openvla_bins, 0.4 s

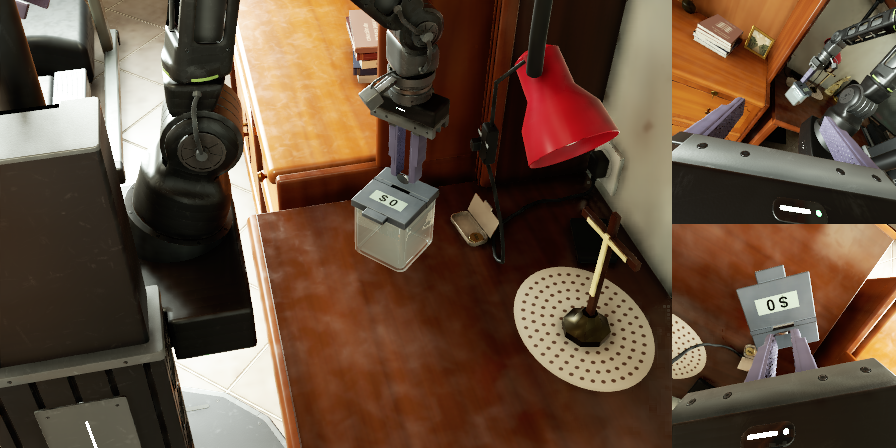R 111 -86 1360, 1 74 67, -80 -39 45, 22. L -487 -351 1374, 93 33 16, 3 37 -93, 110. Camera 1008, -2 -74 -68

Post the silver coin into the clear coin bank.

125 134 129 129 128 128 48 128 128 128 128 128 128 255
